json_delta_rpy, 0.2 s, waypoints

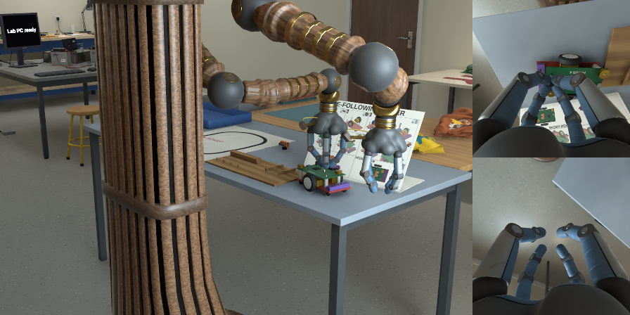R 390 -469 900, 0 0 -100, 99 -17 0, 38, tips 0 -29 179, 29 0 179, 0 29 179, -29 0 179. L 472 -176 893, 0 0 -100, -62 78 0, 9, tips 0 13 179, 15 0 178, 0 -16 179, -14 0 178. Base. Camera -1030 -1512 1467, 61 74 -27, 77 -64 -1

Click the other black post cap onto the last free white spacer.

{"right": {"position": {"x": 0.0, "y": 0.1, "z": 0.0}, "thumb": {"thumb_x": 0.0, "thumb_y": 0.1, "thumb_z": -0.7}, "index": {"index_x": 0.3, "index_y": 0.0, "index_z": 0.1}, "middle": {"middle_x": -0.1, "middle_y": -0.1, "middle_z": 0.0}, "ring": {"ring_x": -0.1, "ring_y": -0.1, "ring_z": 0.0}}, "left": {"position": {"x": 0.8, "y": 0.4, "z": -8.8}, "grip": 0.00, "thumb": {"thumb_x": 0.0, "thumb_y": -9.3, "thumb_z": -5.2}, "index": {"index_x": -12.4, "index_y": 0.0, "index_z": -7.2}, "middle": {"middle_x": -0.1, "middle_y": 14.3, "middle_z": -8.4}, "ring": {"ring_x": 12.3, "ring_y": 0.0, "ring_z": -7.2}}, "base": {"forward": 0.1, "left": 0.0, "turn_left": 0.0}}
